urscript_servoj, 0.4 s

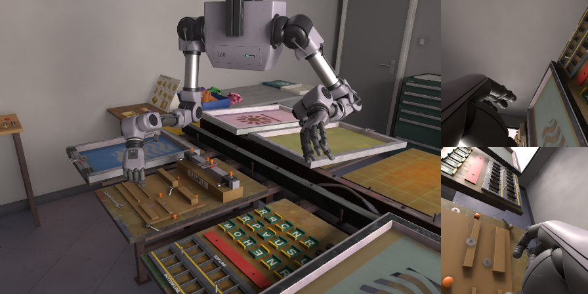R joints 3 -1 99 21 -72 -37, 479 -206 77, 1 0 -100, 81 58 0, 30, tips 15 16 109, 24 77 110, 5 44 74, -11 40 66, -27 37 59. L joints -24 35 132 -11 -51 4, 427 413 282, 42 53 -74, -90 36 -26, 96, tips 15 12 123, 26 -105 124, 5 -106 125, -16 -106 122, -40 -102 103. Torso joints 707. Base. Camera 1366 548 668, -84 -40 -36, -43 90 0
servoj([0.0520, -0.0104, 1.7361, 0.3642, -1.2530, -0.6418]) # right
rq_move(176) # right
set_thumb([0.015, 0.016, 0.109]) # right
set_index([0.024, 0.077, 0.110]) # right
set_middle([0.005, 0.044, 0.074]) # right
set_ring([-0.011, 0.040, 0.066]) # right
set_little([-0.027, 0.037, 0.059]) # right
servoj([-0.4160, 0.6074, 2.3066, -0.1865, -0.8985, 0.0624]) # left
rq_move(0) # left
set_thumb([0.015, 0.012, 0.123]) # left
set_index([0.026, -0.105, 0.124]) # left
set_middle([0.005, -0.106, 0.125]) # left
set_ring([-0.016, -0.106, 0.122]) # left
set_little([-0.040, -0.102, 0.103]) # left
set_torso([0.707])
set_base([0.000, 0.000, 0.0000])

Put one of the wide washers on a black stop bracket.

servoj([0.1646, -0.0661, 1.5301, 0.4485, -1.2916, -0.9307]) # right
set_little([-0.027, 0.038, 0.059]) # right
servoj([-0.4166, 0.6079, 2.3070, -0.1843, -0.8982, 0.0630]) # left
set_base([0.000, 0.000, 0.0002])
